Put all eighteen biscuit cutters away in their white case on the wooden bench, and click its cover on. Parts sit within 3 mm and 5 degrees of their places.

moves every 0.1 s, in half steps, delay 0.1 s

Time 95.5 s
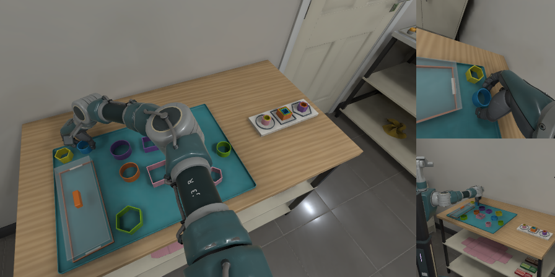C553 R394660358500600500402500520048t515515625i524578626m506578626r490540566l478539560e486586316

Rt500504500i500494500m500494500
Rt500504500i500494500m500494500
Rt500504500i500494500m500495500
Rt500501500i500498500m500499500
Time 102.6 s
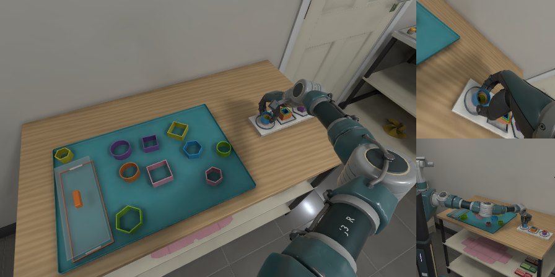C553 R562654393501600500458500591038t515519624i524572626m507571626r490542556l478541551e577585292

R497506497
R498508495
R499508496
R499506496
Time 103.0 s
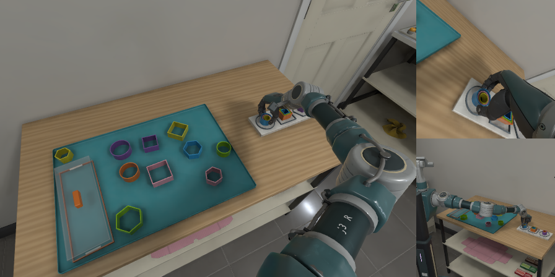C553 R562657393500600500458500591038t515519624i524571626m507571626r490542556l478541551e576586293

R498500495
R499496496
R499496496
hold
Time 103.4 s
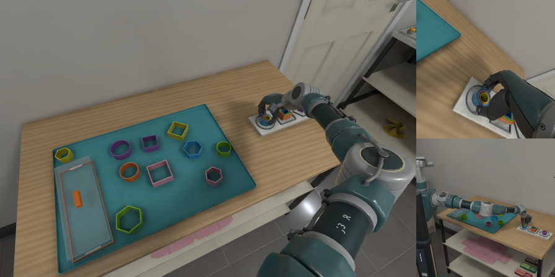C553 R562657393500600500458500591038t515519624i524571626m507571626r490542556l478541551e576586293

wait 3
R498498495t500508499i499496499m500497499
R498500495t500502500i500499500m500499500
R498500495t500499500i500501500m500501500
Rt500499500i500502500m500502500
Rt500498500i500502500m500502500
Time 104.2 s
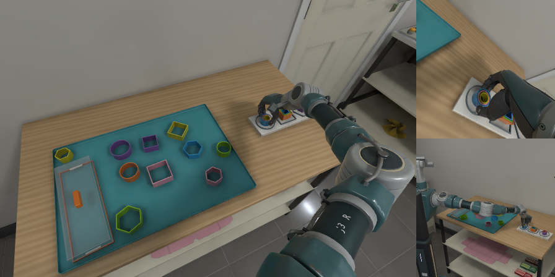C553 R562657393501600500458500591041t515517625i524573626m507573626r490542556l478541551e576585293

R498494495t500498500i500503500m500503500
R498480495t500494500i500508500m500508500r500499502l500499501
R496464492t500495500r500497503l501497503
R480452489t500498500r500499506l501498505
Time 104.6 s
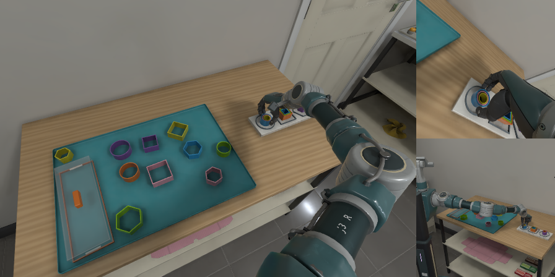C553 R562654393501600500458500591053t515512625i524580626m507580626r490541558l478540552e577585292

R459448484r500500504
R429458480r500499503
R405474474500498500500r500500502l500500502
R393488472r500500502
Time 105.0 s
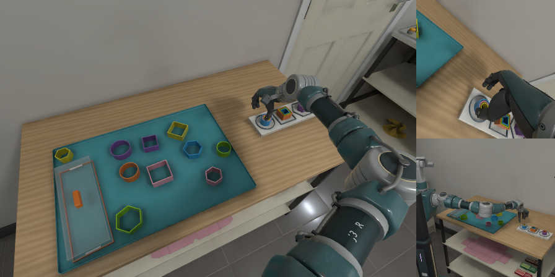C553 R546645389501600500458500591054t515512625i524581626m507581626r490540563l479539557e579583289

R391496473500498500500r500500502l500500502
R389498472r500500502l500500502e485496518
R390498471500498500500r500500502
R390496471
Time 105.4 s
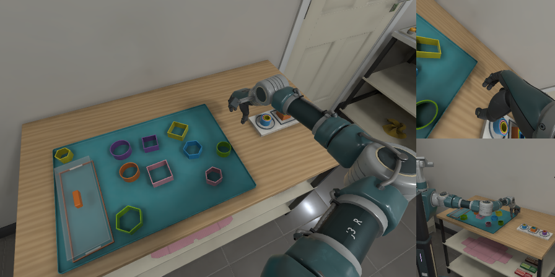C553 R523645384501600501457500590054t515512625i524581626m507581626r490540566l478539559e577582292

R391498471499496502500
R391498473
R391498471500498500500
R391498471500498500500
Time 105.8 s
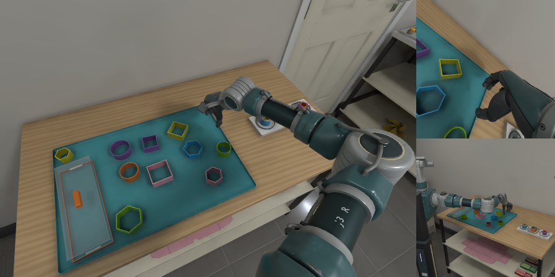C553 R500645378501600500455500589054t515512625i524581626m507581626r490540566l478539559e571579299

R393498472
R393498472500498500500
R391498471500498500500
R391498471
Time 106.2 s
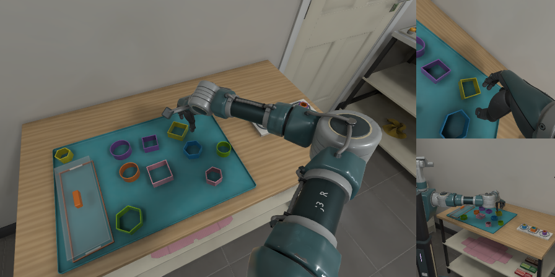C553 R480645373501600500454500589054t515512625i524581626m507581626r490540566l478539559e560577307

R391498471500498500500
R393498472500496500500
R393496472
R393496472e414480530
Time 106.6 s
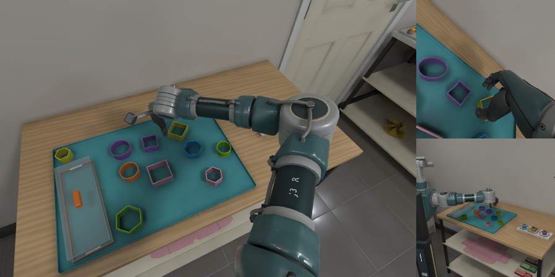C553 R457645368501600500452501588054t515512625i524581626m507581626r490540566l478539559e544576315

R393496472502498501500e412478527
R393496472e410486522
R394500470500498500500e408496517
R391498471e401496512
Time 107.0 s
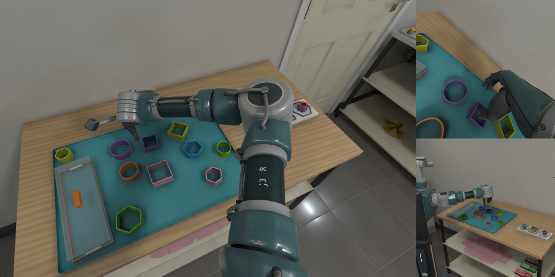C553 R434645362501600500451500587054t515512625i524581626m507581626r490540566l478539559e524572320

R391496471502498501500e401498506
R393496472502496501500e403504500
R393498472e401504493
R393498472
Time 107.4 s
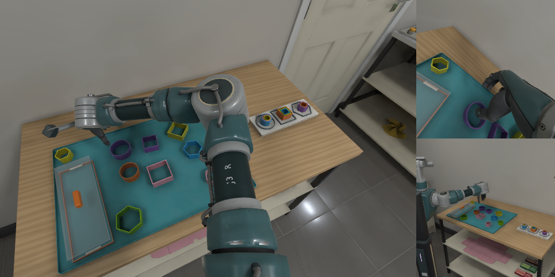C553 R409645356501600500449500586054t515512625i524581626m507581626r490540566l478539559e503572320

R393498472502498501500
R394498470
R398498471499498502500
R414508475499498502500
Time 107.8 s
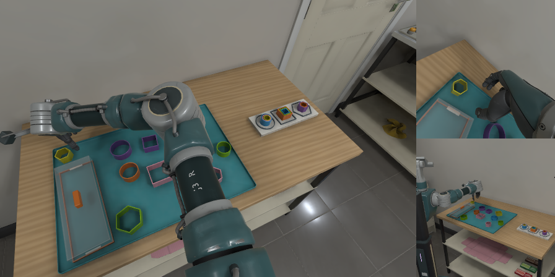C553 R389646351501600500449501586054t515512625i524581626m507581626r490540566l478539559e482575315

R432516481502498501500e427518466
R460524488
R481524494
R497520497
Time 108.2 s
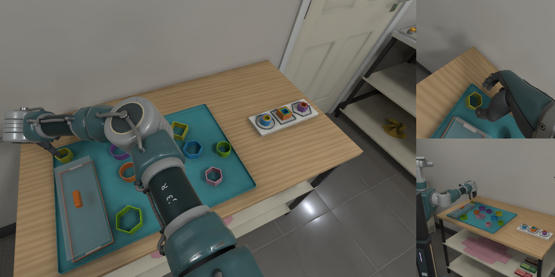C553 R379651348501600500448500585054t515512625i524581626m507581626r490540566l478539559e471579310

R501514498
hold
hold
hold
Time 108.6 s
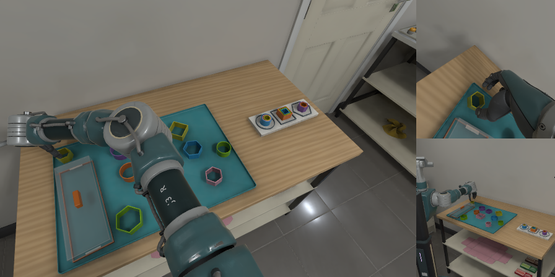C553 R379652349500600500448500585054t515512625i524581626m507581626r490540566l478539559e471580310

R501498496
hold
hold
R503498497
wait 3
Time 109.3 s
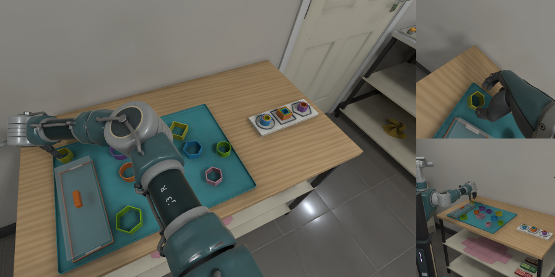C553 R379652349500600500448500585054t515512625i524581626m507581626r490540566l478539559e471580310

R503504497500498500500
R506512496
R506530496500498500500
R504544495
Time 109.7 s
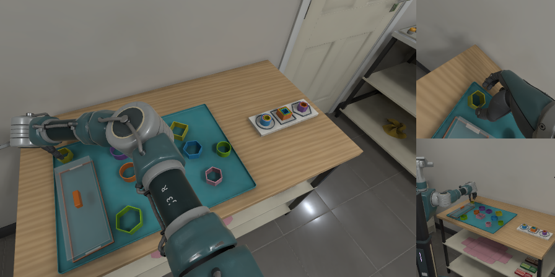C553 R380655349500600500447500585054t515512625i524581626m507581626r490540566l478539559e471581310

R502538494
R501518496
R501504496
hold
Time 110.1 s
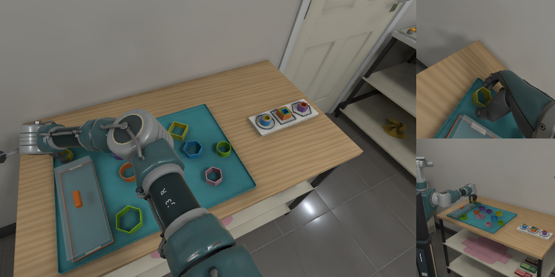C553 R380661348500600500447500585054t515512625i524581626m507581626r490540566l478539559e471585310

hold
Rt500505500i500495500m499494500
hold
Rt500505500i500495500m500494500
Rt500504500i500494500m500494500
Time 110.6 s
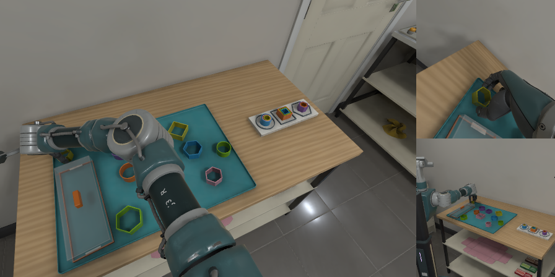C553 R380661348500600500447500585043t515517625i524576626m506575626r490540566l478539559e471585310

Rt500504500i500494500m500494500
Rt500499500i500494500m500499500
Rt500504499i499498499m500498499
Rt501510498i499497499m500497498r500501498l501500499
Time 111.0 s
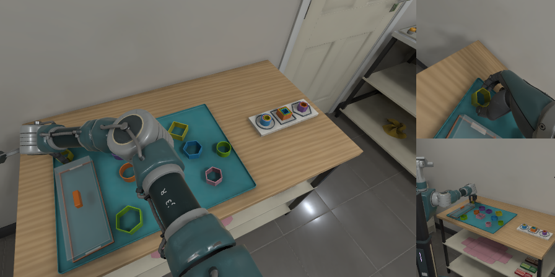C553 R380661348500600500447500585042t515516625i524572626m506573626r490540566l478539559e471585310

Rt501515498i499496499m500494498r500500497l501501497
Rt501513498r500500497
R501490496i499494499m500493498r500500497l501500497
R501476496r500500497l500500498
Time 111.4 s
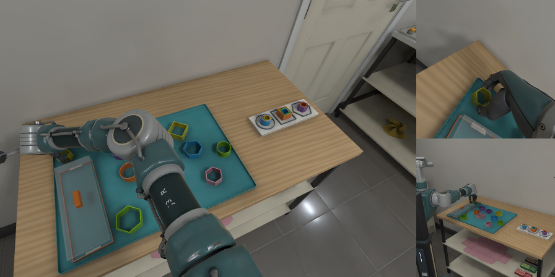C553 R380660348500600500447500585040t515518624i524573626m506573625r490540562l479540556e471584310

R501456498r500500497l500500498
R501440498e505466504
R501430496r500501497l500501498
R501428496
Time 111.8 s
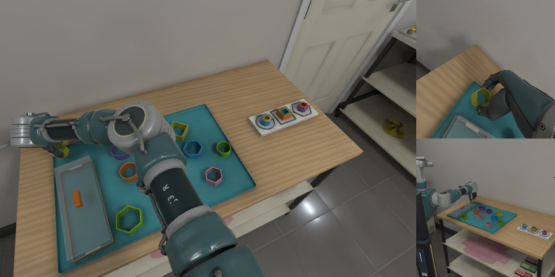C553 R380647348500600500447500585039t515518624i523573626m506572625r490541559l479540553e473578311

R501438496
R501452498i500494499r499501498l500501498
R501472496
hold
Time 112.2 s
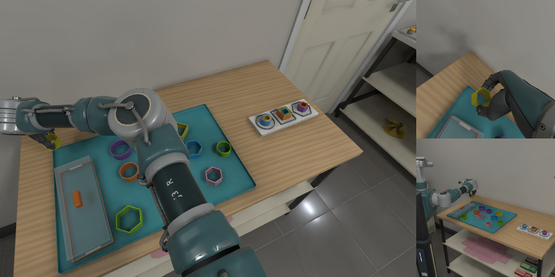C553 R380639348500600500447500585039t515518624i524573626m506572625r490542556l478541551e474573312

Rt500512498r500502499
hold
hold
B499498500
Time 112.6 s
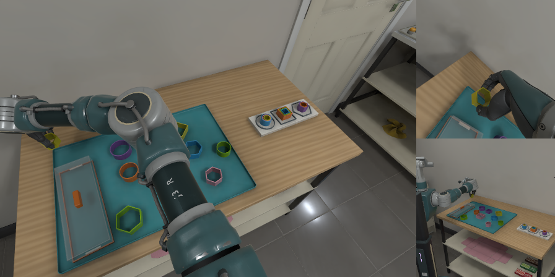C553 R380639348500600500447500585039t515518624i524573626m506573625r490543556l478542551e474573312

B495490500
B489479500
R506496500 B483469500
B478460500
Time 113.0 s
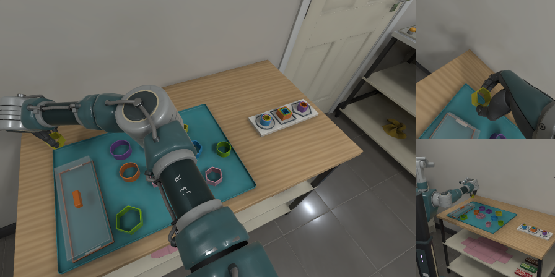C553 R389639352500600500447500585039t515518624i524573626m506573625r490543556l478542551e482573315

B475454500
B474451500
B474451500
B475453500
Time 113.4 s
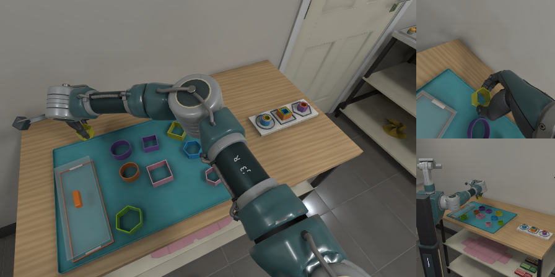C553 R411639361500600500447500585039t515518624i524573626m506573625r490543556l478542551e503573324

B477457500
B481464500
B485473500
B491483500
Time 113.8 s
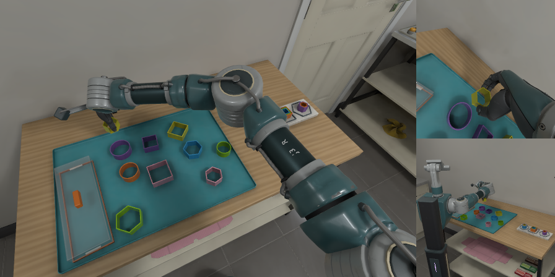C553 R426639367500600500447500585039t515518624i524573626m506573625r490543556l478542551e519573330

hold
hold
R501500498 B500500500
R518498502
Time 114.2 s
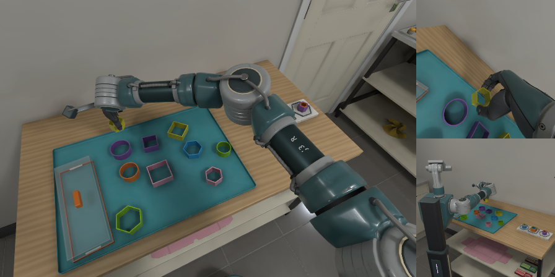C553 R426639367501600500446500584039t515518624i524573626m506573625r490543556l478542551e521573331

R540496507
R559496512
R569498513500502500500
R586498519
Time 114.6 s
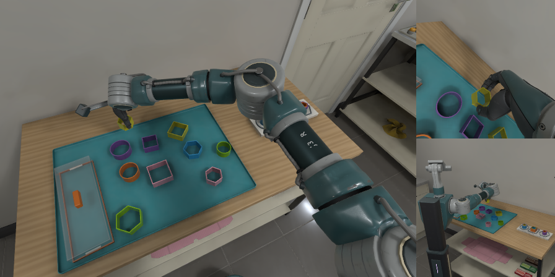C553 R440639371500600500447500585039t515518624i524573626m506573625r490543556l478542551e532572336

R600498522500502500500e591492525
R608500524e599490519
R609500522498502499500
R606500524
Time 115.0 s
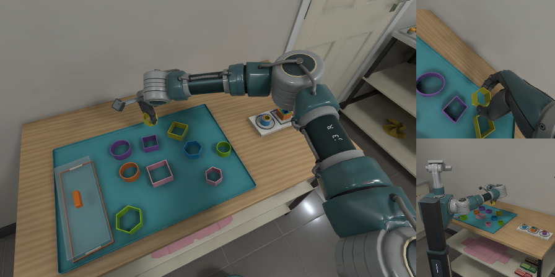C553 R460639376500600500448500586039t515518624i524573626m506573625r490543556l478542551e553570340

R606498524500502500500
R606498524500502500500
R609498522e590502491
R608500524501502498500
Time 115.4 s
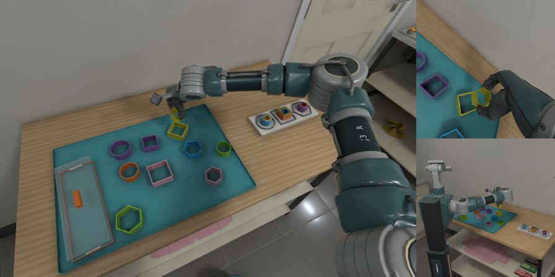C553 R482639382500600500449500586039t515518624i524573626m506573625r490543556l478542551e575571339

R606500524500504500500
R606500524
R606498524498502499500
R609500522t502512498m499494499
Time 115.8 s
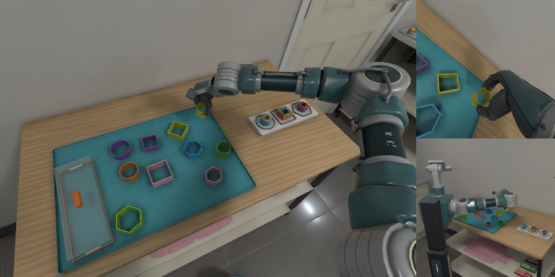C553 R505639388500600500451500587039t515518624i524573626m506573625r490543556l478542551e593574334

R607500522500502500500
R608500524500504500500
R606498524
R606498524501502498500
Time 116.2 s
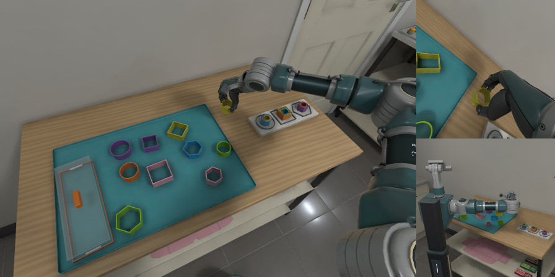C553 R528639393500600500453500588039t516518624i524573626m506572626r490543556l478542551e608577326

R606498524501502498500
R609500522
R608500524500502500500e541514461
R606498524e535516466
